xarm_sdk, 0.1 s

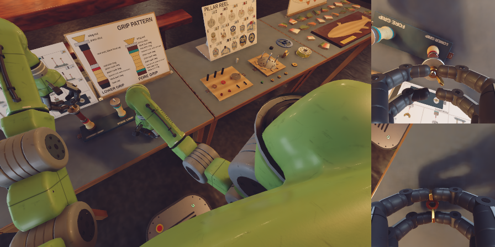R 486 -80 808, 0 0 -100, 79 62 0, 0, tips 18 -10 131, 18 6 131, -18 8 131, -18 -8 131. L 644 153 998, 1 0 -100, -35 94 0, 7, tips 19 12 130, 18 -11 130, -18 -12 130, -18 12 131. Base. Camera 94 -35 1459, 46 -27 -85, -51 -86 0
right.set_servo_cartesian([485.5, -80.0, 807.9, 179.8, -0.1, 128.0])
right.set_gripper_position(0)
right.move_thumb(18.4, -10.2, 130.7)
right.move_index(18.4, 5.9, 130.8)
right.move_middle(-18.4, 8.0, 130.7)
right.move_ring(-18.4, -7.6, 130.9)
left.set_servo_cartesian([644.3, 152.9, 997.9, 179.9, 0.4, -159.7])
left.set_gripper_position(49)
left.move_thumb(18.6, 11.8, 129.9)
left.move_index(18.4, -11.5, 130.3)
left.move_middle(-18.4, -12.0, 130.4)
left.move_ring(-18.4, 11.8, 130.5)
base.move(0.0, 0.0, 0.0)

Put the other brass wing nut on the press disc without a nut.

right.set_servo_cartesian([498.7, -78.7, 827.1, 179.8, -0.1, 139.2])
right.move_thumb(18.4, -4.6, 126.4)
right.move_index(18.4, -4.2, 124.0)
right.move_middle(-18.4, -2.9, 124.4)
right.move_ring(-18.4, 4.3, 124.3)
left.set_servo_cartesian([644.4, 152.8, 997.7, 179.8, 0.4, -130.8])
left.set_gripper_position(50)
left.move_thumb(18.6, 11.8, 130.9)
left.move_index(18.4, -11.6, 130.3)
left.move_middle(-18.4, -12.1, 130.3)
left.move_ring(-18.4, 11.5, 130.4)
base.move(-0.2, 0.0, 0.0)
